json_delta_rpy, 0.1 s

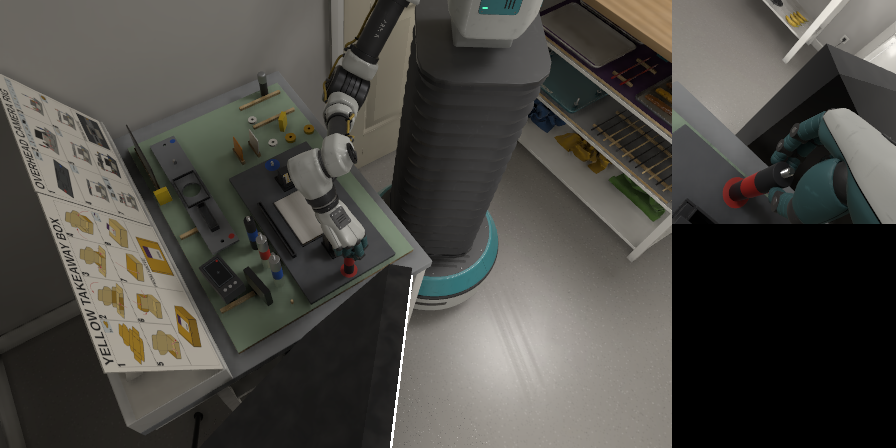R 503 -309 945, -1 0 -100, 69 72 -1, 18, tips 12 31 123, 24 65 125, 6 64 124, -10 40 63, -21 39 57. Base. Camera 1063 -298 1948, -52 -4 -85, -6 100 -1

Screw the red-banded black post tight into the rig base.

{"arm": {"position": {"x": -0.5, "y": -0.1, "z": 0.1}, "rotation": {"roll": 0.1, "pitch": -0.3, "yaw": -11.3}, "grip": 0.03, "ring": {"ring_x": 0.3, "ring_y": 0.0, "ring_z": -0.9}, "little": {"little_x": 0.1, "little_y": 1.0, "little_z": -0.8}}}
